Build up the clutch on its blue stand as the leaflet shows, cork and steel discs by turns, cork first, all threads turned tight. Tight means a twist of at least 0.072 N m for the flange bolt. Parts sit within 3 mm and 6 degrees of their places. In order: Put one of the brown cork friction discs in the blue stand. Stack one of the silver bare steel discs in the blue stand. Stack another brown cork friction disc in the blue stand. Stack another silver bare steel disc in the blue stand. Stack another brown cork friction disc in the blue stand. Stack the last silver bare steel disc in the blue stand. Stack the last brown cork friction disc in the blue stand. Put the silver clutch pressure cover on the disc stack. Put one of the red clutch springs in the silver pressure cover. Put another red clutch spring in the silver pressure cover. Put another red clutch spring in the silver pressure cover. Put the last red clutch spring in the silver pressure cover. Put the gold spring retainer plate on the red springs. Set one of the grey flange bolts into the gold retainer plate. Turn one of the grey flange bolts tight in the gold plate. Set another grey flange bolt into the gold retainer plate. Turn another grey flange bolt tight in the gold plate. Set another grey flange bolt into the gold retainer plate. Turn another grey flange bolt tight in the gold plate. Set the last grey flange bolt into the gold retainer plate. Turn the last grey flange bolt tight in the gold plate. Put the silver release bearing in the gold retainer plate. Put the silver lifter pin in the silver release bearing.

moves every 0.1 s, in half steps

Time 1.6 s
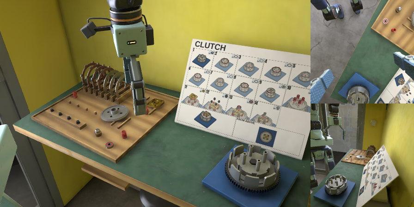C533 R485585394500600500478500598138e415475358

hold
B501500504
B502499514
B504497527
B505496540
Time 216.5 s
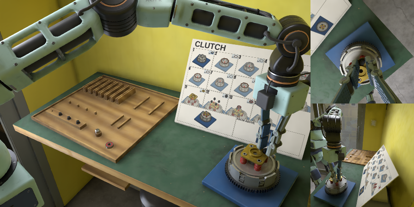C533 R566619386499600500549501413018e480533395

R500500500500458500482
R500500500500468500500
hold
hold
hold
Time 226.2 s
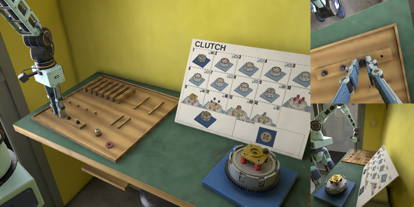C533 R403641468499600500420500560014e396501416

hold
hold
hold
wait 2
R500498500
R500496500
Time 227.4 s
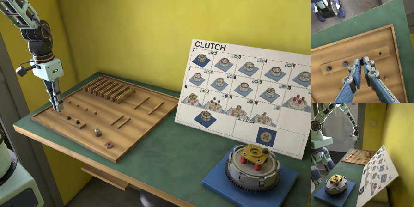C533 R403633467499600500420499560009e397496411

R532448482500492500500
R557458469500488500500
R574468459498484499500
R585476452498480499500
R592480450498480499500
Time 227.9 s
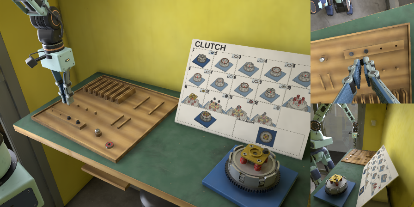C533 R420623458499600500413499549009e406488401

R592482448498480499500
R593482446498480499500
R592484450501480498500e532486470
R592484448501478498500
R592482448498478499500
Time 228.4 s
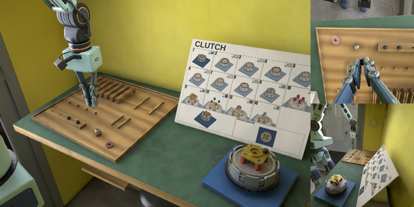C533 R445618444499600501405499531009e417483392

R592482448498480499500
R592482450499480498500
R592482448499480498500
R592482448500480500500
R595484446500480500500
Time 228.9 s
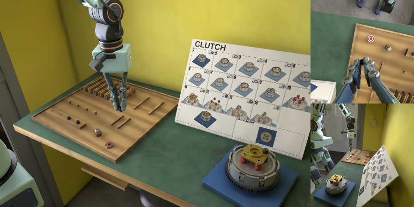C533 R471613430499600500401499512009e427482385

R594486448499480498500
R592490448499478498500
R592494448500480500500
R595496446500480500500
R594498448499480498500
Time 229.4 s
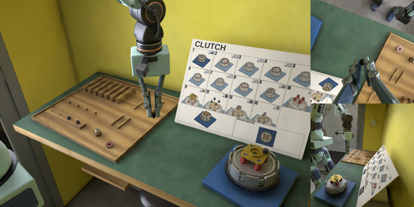C533 R497610416499600501400499492009e439484381

R594498448499478498500
R592498448501480498500e547520495
R593498446501480498500
R592498448501480498500
R594498448501480498500
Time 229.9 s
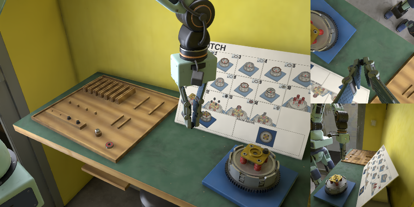C533 R523610401499600501404500473009e454490378

R594498448500480500500
R592500448498480499500
R585506450499482498500
R572512459501484498500
R557520469501488498500
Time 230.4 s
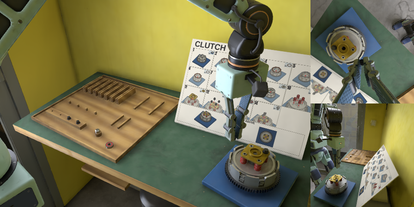C533 R546611388499600500410499456009e470502373

R540526478501494498500
R522522490
R509514496
R502508499
hold
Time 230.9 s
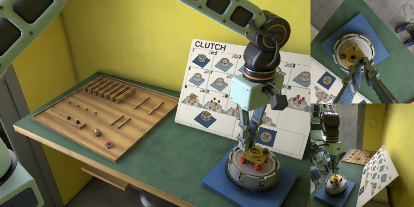C533 R553616385500600500412500453009e475507372

hold
hold
R498500501
R498502501
R498504499
R500506500
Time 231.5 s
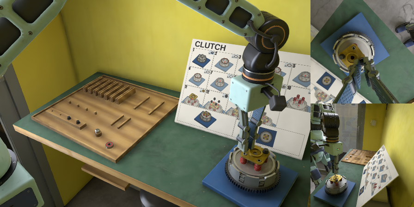C533 R552616385500600500411500453009e475507372

hold
hold
hold
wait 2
R500504500
R500506500
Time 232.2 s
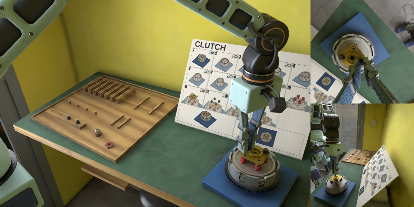C533 R552617385500600500411500453009e475507372

R500510500
R500510500
R500510500
R500508500
R500500500
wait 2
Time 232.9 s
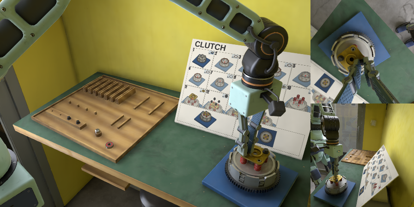C533 R552619385500600500411500453009e476508372

hold
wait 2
R500500500500546500500
R500500500500592500500
R500500500500606500500
R500500500500608500500
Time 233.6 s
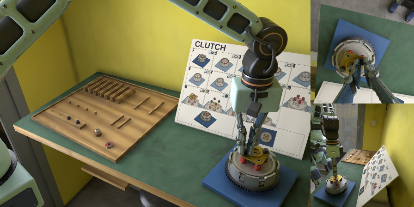C533 R552619385500600501401500516009e475508376

R500500500500606500500
R502500501500608500500
R502500501500608500500
R502500501500608500500e494514536
R502500501500608500500
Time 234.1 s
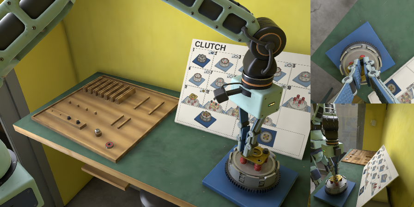C533 R552619385500600501462499593009e473510384

R502500501500610500500
R502500501500610500500
R502500501500608500500
R502500501500610500500
R500500500500608500500
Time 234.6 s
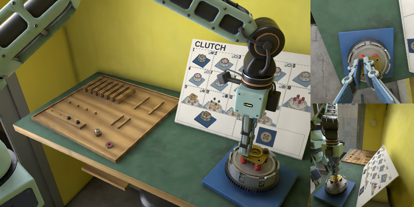C533 R552619385500600501561499579009e472514391

R500500500500608500500e495520532
R500500500499608502500
R500500500498608501500
R500500500498608499500
R500500500498608499500
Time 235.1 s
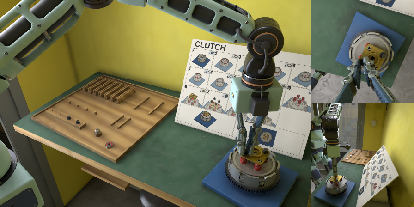C533 R552619385500600500599500489009e471519398

R500500500500610500500
R500500500500610500500
R500500500498600499500e497524524
R500500500498562499500
hold
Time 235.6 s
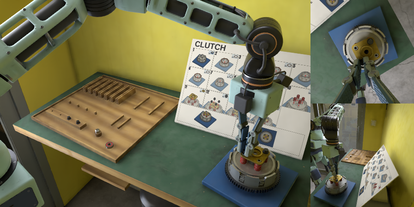C533 R552619385500600500562500421009e470524403

hold
R500500500500500500500
R500500500500502500510
R500500500500500500509
hold
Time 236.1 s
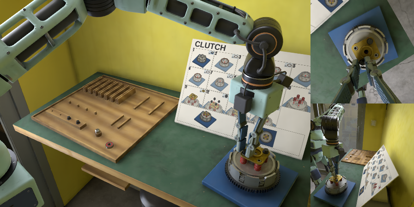C533 R552619385500600500562500421018e470524403

hold
R500500500500494500500
R500500500500456500500
R500500500500416500500
R500500500500398500500
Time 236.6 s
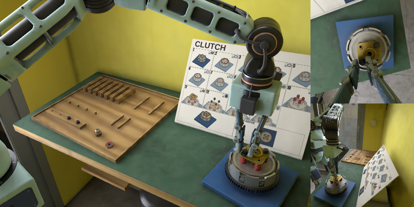C533 R552619385500600500588500453018e470522401

R500500500500394500500e503482482
R500500500500392500500
R501500498500396500500
R500500500502394501500
R502500501500394500500e504486478
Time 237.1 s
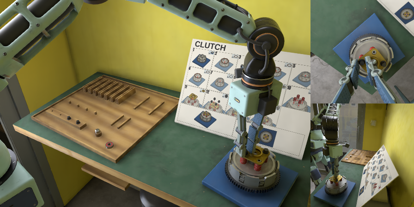C533 R552619385500600501587500550018e471517395

R500500500500394500500
R500500500500394500500
R500500500500396500500
R500500500500394500500
R500500500500394500500e505490476
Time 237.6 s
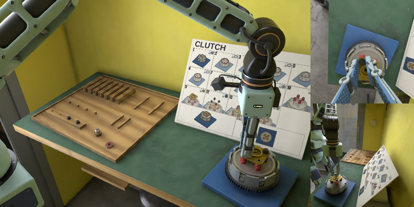C533 R552619385500600500504500600018e472513388

R500500500500392500500
R500500500500394500500
R499500502500394500500
R500500500500394500500
R500500500500394500500
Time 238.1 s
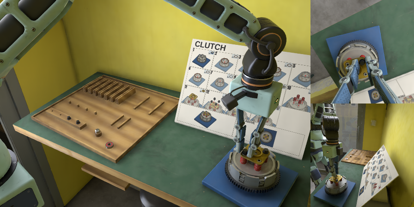C533 R552619385500600500417500556018e474510381

R500500500500394500500
R500500500500396500500e506494479
R500500500500394500500
R500500500500394500500
R501500498500396500500
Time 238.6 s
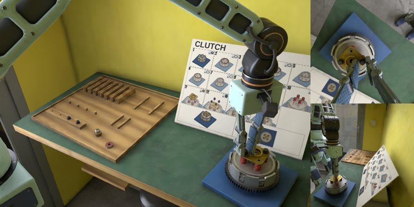C533 R552619385500600500408500460018e476508373

R500500500500396500500
R500500500500394500500
R500500500500402500500
R500500500500440500500
R500500500500480500500
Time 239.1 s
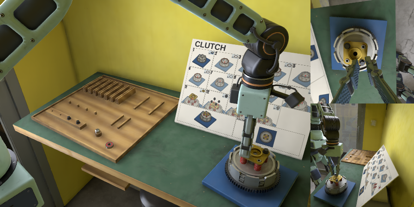C533 R552619385500600500462500407018e477508366

hold
hold
R500500500500500500489
hold
hold
hold
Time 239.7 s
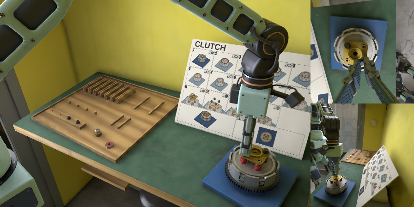C533 R552619385500600500462500407009e477508366

hold
R500500500500500500497
R500500500500524500497
R500500500500568500497
R500500500500598500500e493502531
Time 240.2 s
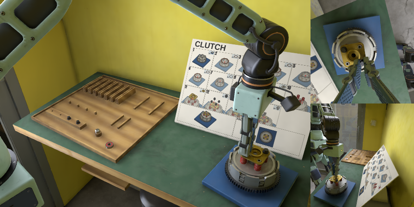C533 R552619385499600500434500425009e477508368

R500500500500604500500
R500500500500608500500
R500500500500608500500
R500500500500608500500
R502500501498606499500
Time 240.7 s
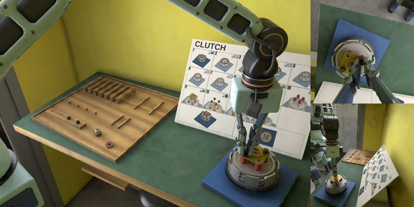C533 R552619385500600501401499517009e475508375

R502500501498608499500
R502500501500606500500e492508535
R502500501500606500500
R502500501500606500500
R502500501500606500500
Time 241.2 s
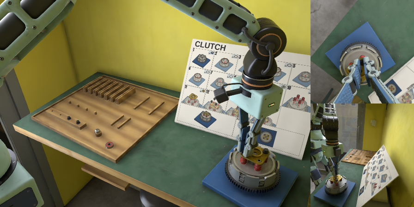C533 R552619385500600501462499593009e473511384

R502500501498606499500
R502498501498606499500
R502498501500606500500
R502498501500608500500e494518529
R502498501498606499500
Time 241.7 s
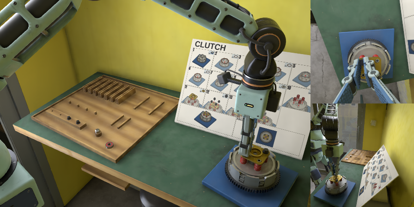C533 R552619385499600501559500581009e472515391

R502498501498606499500
R500498500501608498500
R500498500501608498500
R500498500500606500500
R500498500500608500500e496524528
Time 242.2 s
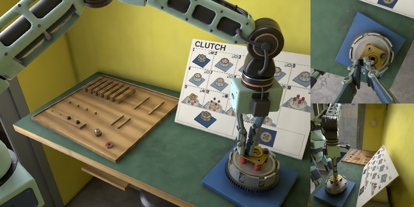C533 R552619385500600501600500492009e471519397

R500498500498608499500
R500498500498606499500
R500498500500606500500
R500498500500582500500
R500498500500540500500
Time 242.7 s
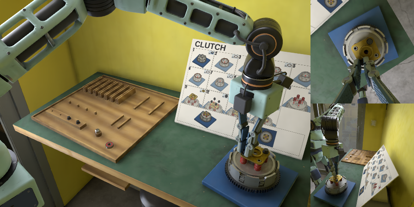C533 R552619385500600501558501419009e470524403

hold
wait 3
R500496500
hold
hold
R500496500500500500509
